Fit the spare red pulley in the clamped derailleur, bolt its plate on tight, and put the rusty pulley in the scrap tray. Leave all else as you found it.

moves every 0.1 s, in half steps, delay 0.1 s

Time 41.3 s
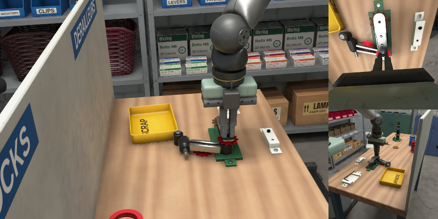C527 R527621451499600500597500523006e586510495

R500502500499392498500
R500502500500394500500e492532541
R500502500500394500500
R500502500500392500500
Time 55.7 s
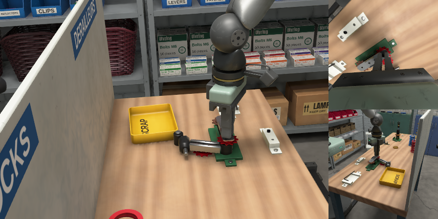C527 R527621451500600500475500403007e590500472

R500500500500394500500
R500500500500392500500
R500500500500392500500e492514541
R500500500500394500500
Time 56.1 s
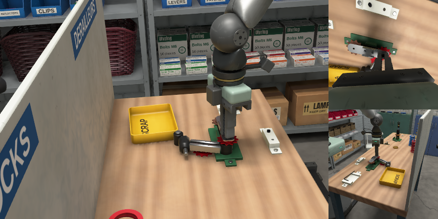C527 R527621451500600500554500416007e589503480

R500500500500394500500
R500500500500392500500
R500500500500392500500
R500500500500394500500e490522542
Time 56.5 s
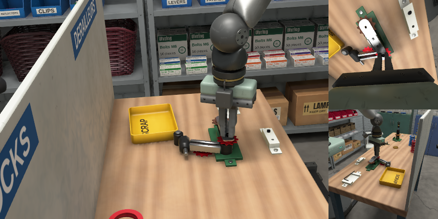C527 R527621451500600500598500483007e588506488

R500500500500394500500
R500500500500392500500
R500500500500392500500
R500500500500394500500e492528541
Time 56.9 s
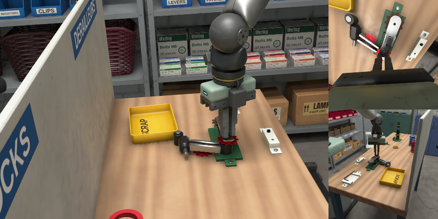C527 R527621451500600500573500568007e586511497

R500500500501394502500
R500500500500394500500
R500500500500392500500
R500500500498392501500e492536539
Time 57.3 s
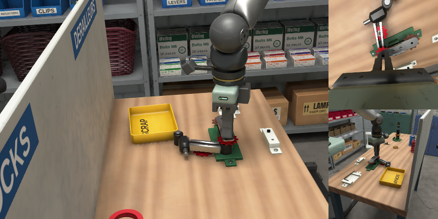C527 R527621451500600500510500600007e584518505

R500500500500392500500
R500500500500400500510
R500500500500440500507
R500500500500488500500
